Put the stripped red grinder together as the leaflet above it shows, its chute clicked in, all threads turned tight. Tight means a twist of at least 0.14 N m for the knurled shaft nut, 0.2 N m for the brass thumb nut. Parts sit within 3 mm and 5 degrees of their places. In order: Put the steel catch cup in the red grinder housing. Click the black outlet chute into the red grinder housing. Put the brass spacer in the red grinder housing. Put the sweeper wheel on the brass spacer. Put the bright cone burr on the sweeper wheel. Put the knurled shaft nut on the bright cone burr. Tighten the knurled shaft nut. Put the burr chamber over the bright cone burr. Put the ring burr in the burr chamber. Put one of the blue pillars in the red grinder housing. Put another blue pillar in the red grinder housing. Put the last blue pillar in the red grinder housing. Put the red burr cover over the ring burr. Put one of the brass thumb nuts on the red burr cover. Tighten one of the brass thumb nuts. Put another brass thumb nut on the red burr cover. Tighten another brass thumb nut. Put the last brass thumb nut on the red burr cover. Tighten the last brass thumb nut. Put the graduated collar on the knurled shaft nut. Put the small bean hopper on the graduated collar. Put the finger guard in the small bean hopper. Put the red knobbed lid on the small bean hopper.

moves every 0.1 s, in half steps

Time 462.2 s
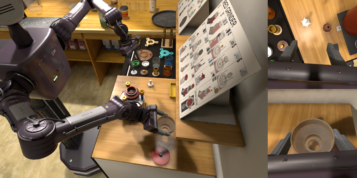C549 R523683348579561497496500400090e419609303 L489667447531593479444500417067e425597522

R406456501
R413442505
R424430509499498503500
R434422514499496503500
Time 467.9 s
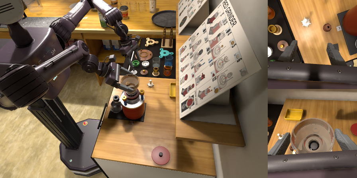C549 R485649390579561501501500400100e418576324 L489667447531593479444500417067e425596522

hold
R497482499 L507508497501498502464
R496462495 L519520494504492505500
R494450479501500502500 L534536488506486509500
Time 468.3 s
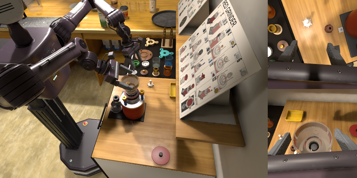C549 R485644390579562501501499400100e417574323 L492671447529594482447500415066e428596520

R490450459502500506500 L545548484506482510500
R484470429501500508500e451504431 L553554481506480510500
R479492405501500513500e442520416 L555556482507478512500
R474506398500500515500e439536413 L548554485506480510500
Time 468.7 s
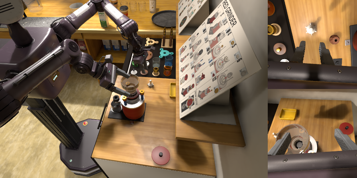C549 R481639373574567501501500400100e406575308 L504683443522597491461500408031e441596506

R474514398500500517500e437544420 L536552488503486507500
R474526403499500520500 L521546494501492504500
R471540408500500522500 L510538498
R473556416500502526500 L504530500500498500500
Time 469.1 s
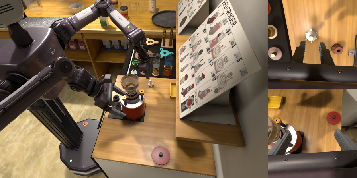C549 R476647352563578501501501400100e392586292 L509693441519598493466500406031e447600498

R476566424499502529500 L503520501
R477570434499500529500
R479566444500500526500e490522487
R481554454500500522500
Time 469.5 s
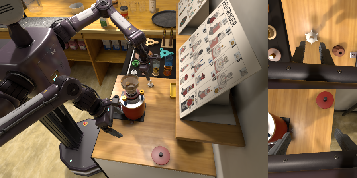C549 R472662338545589501501501400100e387594286 L510695441519598493466500406031e448601498

R484542466500500515500 L496498501
R488530475498502512500
R491518484499502509500
R495508493500500504500
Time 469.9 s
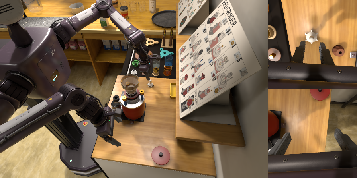C549 R470668333538593501500501400100e387596285 L509695441519598493466500406031e448601498

R497502499
hold
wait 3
R498498505
hold
